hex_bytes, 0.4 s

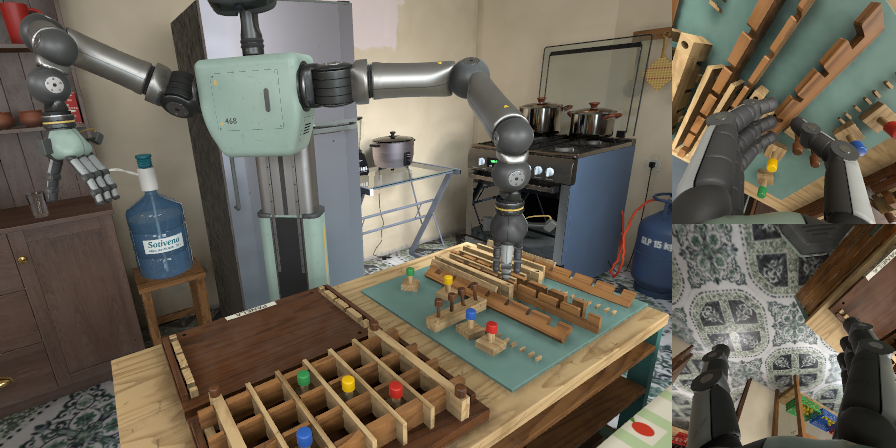R -589 193 887, 0 100 0, 97 0 -23, 126, tips 0 -75 145, 23 74 147, 0 74 147, -23 74 147. L 373 431 873, 6 100 7, -39 9 -92, 15, tips 0 17 144, 23 -16 146, 0 -16 147, -23 -15 146. Base. Camera 542, -2 32 95, 100 6 0

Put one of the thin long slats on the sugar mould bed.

80080080080080080000080080080080080080080080080080080080092A731831846843BA4DF5800800800800800800800800800800800800800800800
